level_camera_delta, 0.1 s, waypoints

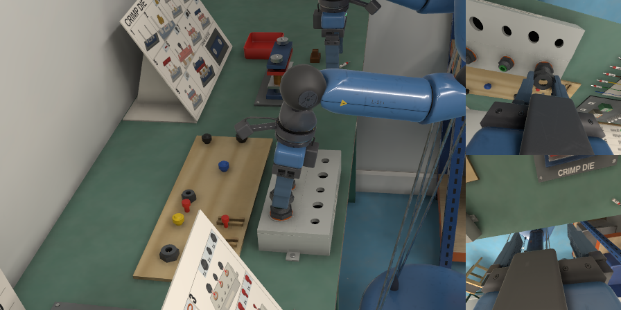R 174 727 1461, 0 100 0, 21 0 98, 94. L 25 767 1012, -19 98 4, -18 0 -98, 38. Base. Camera 857, -5 55 83, 100 8 0

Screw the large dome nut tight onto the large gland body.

R500501500 L500503500500501500462 B500500500
